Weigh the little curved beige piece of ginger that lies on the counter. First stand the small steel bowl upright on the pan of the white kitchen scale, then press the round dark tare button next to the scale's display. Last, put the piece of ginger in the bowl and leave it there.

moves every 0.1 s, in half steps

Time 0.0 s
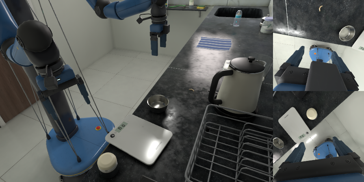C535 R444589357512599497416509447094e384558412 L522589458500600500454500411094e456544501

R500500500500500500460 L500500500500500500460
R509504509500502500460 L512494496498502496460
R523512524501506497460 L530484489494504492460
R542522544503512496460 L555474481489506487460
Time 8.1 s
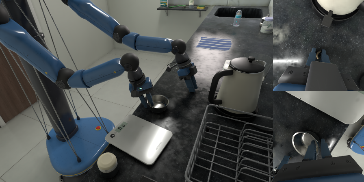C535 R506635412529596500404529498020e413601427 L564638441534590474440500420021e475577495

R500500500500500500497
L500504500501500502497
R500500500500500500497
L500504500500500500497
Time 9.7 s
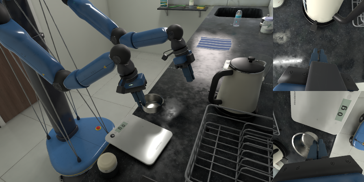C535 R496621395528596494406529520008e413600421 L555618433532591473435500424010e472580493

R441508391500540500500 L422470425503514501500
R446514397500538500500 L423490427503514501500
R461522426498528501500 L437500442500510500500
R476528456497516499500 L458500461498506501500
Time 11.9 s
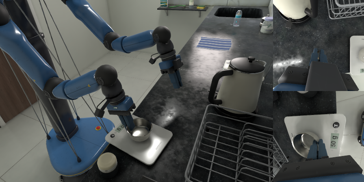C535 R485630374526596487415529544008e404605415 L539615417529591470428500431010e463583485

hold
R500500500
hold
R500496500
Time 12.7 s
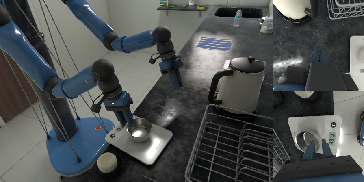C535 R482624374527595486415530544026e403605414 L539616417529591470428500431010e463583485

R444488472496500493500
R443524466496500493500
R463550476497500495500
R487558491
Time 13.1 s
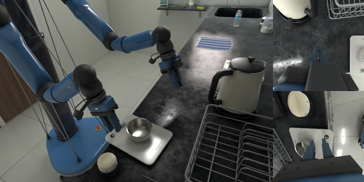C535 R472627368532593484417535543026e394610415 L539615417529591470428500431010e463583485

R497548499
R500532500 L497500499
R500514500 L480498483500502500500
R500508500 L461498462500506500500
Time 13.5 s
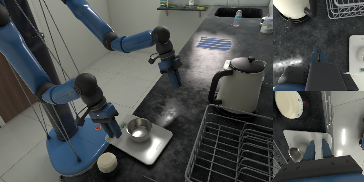C535 R471633368532593484417536543025e391612416 L537615416529591470428500431010e463583484

R499488498500500500500 L440500438500510500500
R497462495500502500500 L425498421500514500500
R487430484497504499500 L415494415500516500500
R475414472496506497500 L412492417500516500500
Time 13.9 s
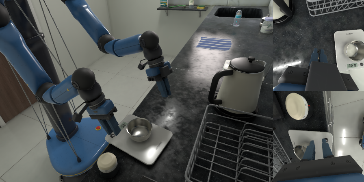C535 R470625366532593482418536544026e393610414 L522615400526591467421500439010e456583477

R455432451494512496500 L410494418500516500500
R438460430491518496500 L412496417498516501500
R431478420491520496500 L416506417498514501500
R434488421491518496500 L420518421499514498500
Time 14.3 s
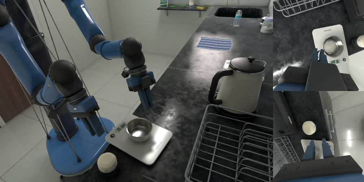C535 R458615352533591473425542551026e390610409 L502615382521591464415500448010e448579469

R449492438491514496500 L440524443499510498500
R464494460494510496500 L463526467498506501500
R481496480495506498500 L485518487
R496498496 L496506497
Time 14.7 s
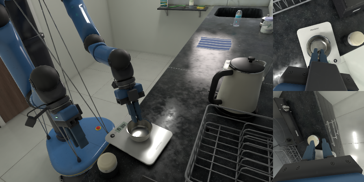C535 R449614342533588466430547554026e386611408 L493620373520591463412500453010e444577465

hold
hold
hold
L500498500
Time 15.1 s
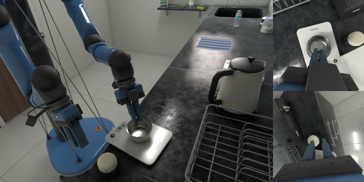C535 R449613342533588466430547554026e386611408 L493620373520591463412500453010e444577465

hold
L500496500
hold
hold
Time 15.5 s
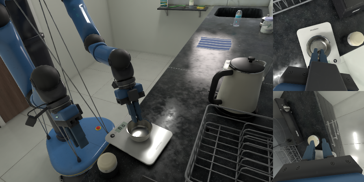C535 R449613342533588466430547554026e386611408 L493620373520591463412500453010e444577465

hold
L501516493499500498500
L503534487496500497500
L505546484
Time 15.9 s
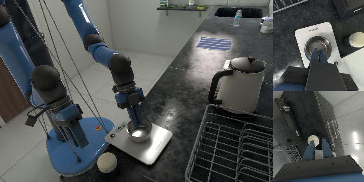C535 R449613343533588466430547554026e386611408 L493625371521590461412500453010e444576464

L510550479497500499500
L509540482
L505526488
L504512494
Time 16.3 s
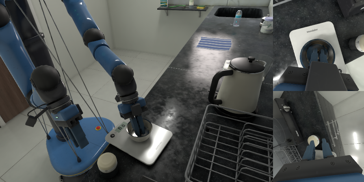C535 R449614342533588466430547554026e386611408 L495632368521590461412500453010e446569461

hold
hold
hold
hold
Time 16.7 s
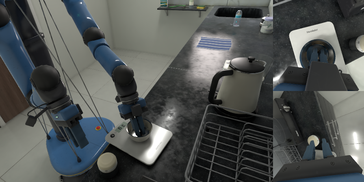C535 R449613343533588466430547554026e386611408 L495633367521589461412500453010e446568460

hold
L499500503
hold
hold
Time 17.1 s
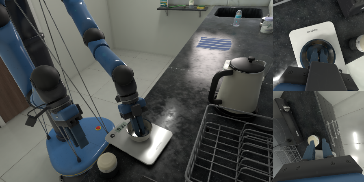C535 R449613342533588466430547554026e386611408 L495633368521589461412500453010e446568461

hold
L500500500500500500510
hold
hold
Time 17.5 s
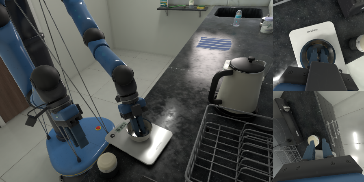C535 R449613342533588466430547554026e386611408 L495633368521590461412500453019e446568461

hold
hold
hold
L497492504
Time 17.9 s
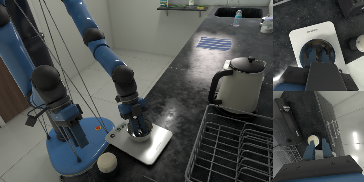C535 R449613342533588466430547554026e386611408 L495633368521590461412500453020e446568461

L496474509
L491452518
L485432528
L480428541
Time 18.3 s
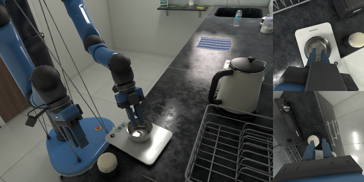C535 R449614342532588466430547554026e386611408 L493623371521589460412500453020e443578465

L479436557
L478456573501498502500
L478474585
L478484589501498502500
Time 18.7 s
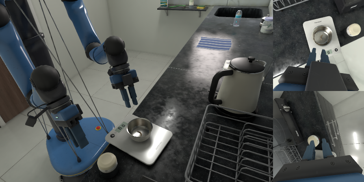C535 R449614342533588466430547554026e386611408 L488612389521589460412499452020e440591474

L478486589501496502500
L482488576
L487492554500498500500
L491496531
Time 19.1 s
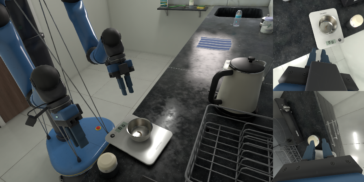C535 R449613343533588466430547554026e386611408 L484610404522589460413499450020e437600484

L497500513501500502500
L501500502
hold
hold
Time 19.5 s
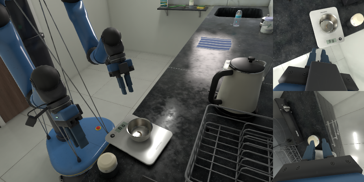C535 R449614342533588466430547554026e386611408 L484610404521590461413498450020e437601485

hold
hold
hold
hold
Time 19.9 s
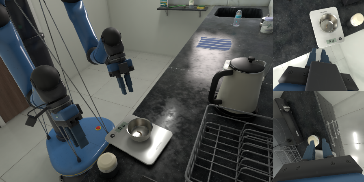C535 R449613342533588466430547554026e386611408 L484610404521590461413498450020e437601485

hold
hold
hold
hold
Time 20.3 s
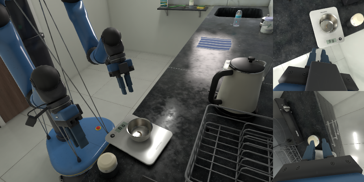C535 R449614342533588466430547554026e386611408 L484610404521590461413498450020e437601485

done
